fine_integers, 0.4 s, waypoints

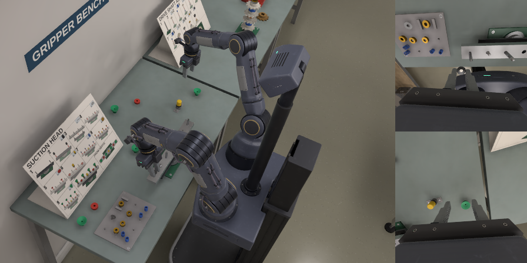R 480 -422 132, 0 -1 -100, -16 -99 1, 51. L 333 187 162, -29 4 -96, -12 -99 -1, 21. Base. Camera -67 1016 1571, 19 -60 -77, -90 -43 12
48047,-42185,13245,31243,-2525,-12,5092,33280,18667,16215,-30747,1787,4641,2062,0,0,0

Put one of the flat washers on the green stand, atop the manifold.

48048,-42184,13242,31245,-2524,-9,5092,33761,3949,17314,-31093,1759,2880,0,8,-1,-1
